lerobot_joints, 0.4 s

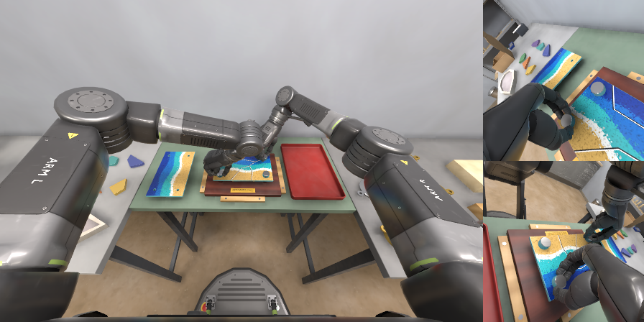R joints 84 16 -83 45 118 -95 -101, 533 -92 66, 0 1 -100, -66 75 1, 17, tips 15 30 124, 24 63 125, 6 62 125, -11 43 56, -22 42 50. L joints 99 10 -109 95 81 -106 156, 450 79 67, 1 0 -100, -28 -96 -1, 17, tips 14 -30 124, 24 -62 125, 6 -62 125, -10 -43 56, -22 -42 51. Torso joints 302. Base. Head 0 46. Camera 90 0 531, 67 0 -75, 0 -100 0
{"right_j1.pos": 83.6, "right_j2.pos": 15.6, "right_j3.pos": -83.0, "right_j4.pos": 45.1, "right_j5.pos": 117.6, "right_j6.pos": -94.9, "right_j7.pos": -101.2, "right_grip.pos": 18, "right_thumb_x.pos": 15.4, "right_thumb_y.pos": 30.3, "right_thumb_z.pos": 124.2, "right_index_x.pos": 23.6, "right_index_y.pos": 63.2, "right_index_z.pos": 125.1, "right_middle_x.pos": 5.8, "right_middle_y.pos": 61.8, "right_middle_z.pos": 125.0, "right_ring_x.pos": -10.5, "right_ring_y.pos": 43.4, "right_ring_z.pos": 55.6, "right_little_x.pos": -21.9, "right_little_y.pos": 41.7, "right_little_z.pos": 50.5, "left_j1.pos": 99.1, "left_j2.pos": 10.5, "left_j3.pos": -109.3, "left_j4.pos": 94.6, "left_j5.pos": 80.8, "left_j6.pos": -105.9, "left_j7.pos": 156.5, "left_grip.pos": 18, "left_thumb_x.pos": 14.2, "left_thumb_y.pos": -29.9, "left_thumb_z.pos": 123.6, "left_index_x.pos": 24.2, "left_index_y.pos": -62.3, "left_index_z.pos": 125.3, "left_middle_x.pos": 6.4, "left_middle_y.pos": -62.0, "left_middle_z.pos": 124.9, "left_ring_x.pos": -9.8, "left_ring_y.pos": -42.6, "left_ring_z.pos": 56.4, "left_little_x.pos": -22.2, "left_little_y.pos": -42.1, "left_little_z.pos": 50.9, "t1.pos": 302.2, "forward.pos": 0.0, "left.pos": 0.0, "turn_left.pos": 0.0, "pan.pos": 0.0, "tilt.pos": 46.2}

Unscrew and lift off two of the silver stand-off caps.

{"right_j1.pos": 83.5, "right_j2.pos": 21.3, "right_j3.pos": -83.4, "right_j4.pos": 54.5, "right_j5.pos": 118.5, "right_j6.pos": -85.9, "right_j7.pos": -87.6, "right_grip.pos": 23, "right_thumb_x.pos": 15.4, "right_thumb_y.pos": 27.6, "right_thumb_z.pos": 124.8, "right_index_x.pos": 23.6, "right_index_y.pos": 65.4, "right_index_z.pos": 124.9, "right_middle_x.pos": 5.8, "right_middle_y.pos": 64.0, "right_middle_z.pos": 125.1, "right_ring_x.pos": -10.8, "right_ring_y.pos": 43.7, "right_ring_z.pos": 55.3, "right_little_x.pos": -21.2, "right_little_y.pos": 40.8, "right_little_z.pos": 51.2, "left_j1.pos": 100.7, "left_j2.pos": 12.6, "left_j3.pos": -110.3, "left_j4.pos": 100.1, "left_j5.pos": 75.5, "left_j6.pos": -102.1, "left_j7.pos": 148.0, "left_grip.pos": 23, "left_thumb_x.pos": 13.8, "left_thumb_y.pos": -26.4, "left_thumb_z.pos": 124.0, "left_index_x.pos": 24.3, "left_index_y.pos": -64.9, "left_index_z.pos": 125.5, "left_middle_x.pos": 6.3, "left_middle_y.pos": -64.7, "left_middle_z.pos": 125.2, "left_ring_x.pos": -9.9, "left_ring_y.pos": -41.9, "left_ring_z.pos": 56.8, "left_little_x.pos": -21.9, "left_little_y.pos": -42.2, "left_little_z.pos": 50.9, "t1.pos": 300.4, "forward.pos": -0.1, "left.pos": 0.0, "turn_left.pos": 0.0, "pan.pos": 0.0, "tilt.pos": 46.2}
